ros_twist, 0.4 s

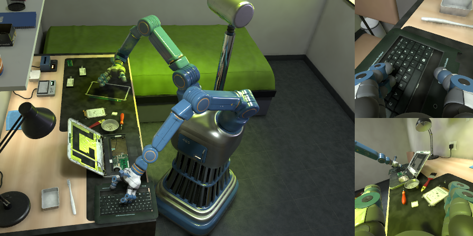R 223 -525 155, 88 47 -12, 42 -86 -29, 115, tips 0 -72 116, 15 70 117, -15 70 117. L 696 -63 35, 70 -20 -69, -27 -96 0, 70, tips 0 47 116, 15 -46 117, -14 -45 117. Camera 1386 569 1324, -65 -37 -67, -56 82 9

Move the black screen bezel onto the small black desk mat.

right_twist: {linear: {x: 0.000, y: 0.000, z: 0.000}, angular: {x: 0.00, y: 0.00, z: 0.00}}
right_gripper: {position: 0.115}
right_thumb: {thumb_x: 0.000, thumb_y: 0.000, thumb_z: 0.000}
right_index: {index_x: 0.000, index_y: 0.000, index_z: 0.000}
right_middle: {middle_x: 0.000, middle_y: 0.000, middle_z: 0.000}
left_twist: {linear: {x: -0.067, y: 0.047, z: -0.001}, angular: {x: -0.01, y: 0.02, z: 0.04}}
left_gripper: {position: 0.071}
left_thumb: {thumb_x: 0.000, thumb_y: 0.000, thumb_z: 0.000}
left_index: {index_x: 0.000, index_y: 0.000, index_z: 0.000}
left_middle: {middle_x: -0.005, middle_y: 0.001, middle_z: 0.000}
